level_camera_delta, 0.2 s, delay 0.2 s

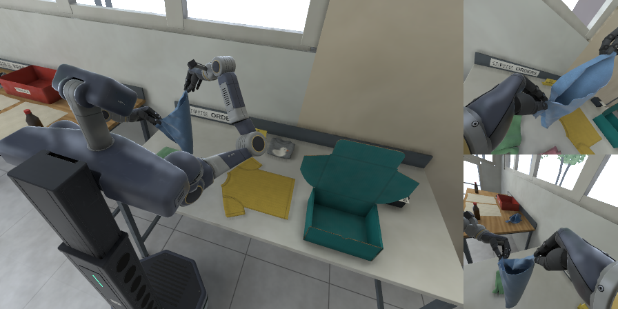R -171 469 950, -46 88 8, -41 -29 86, 0, tips 14 42 125, 22 51 126, 4 48 125, -12 47 121, -28 49 110. L -322 641 954, 88 39 -26, -31 6 -95, 0, tips 15 -40 126, 22 -52 126, 4 -52 127, -12 -47 122, -28 -49 109. Base. Camera 923, 2 66 75, 100 -4 0

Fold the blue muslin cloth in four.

R498505492500519497500t502510497i499494498m500497498r500501500l500501500 L476479507507500509500t501485495i498510496m500506497r500499500l500500500 B500500500
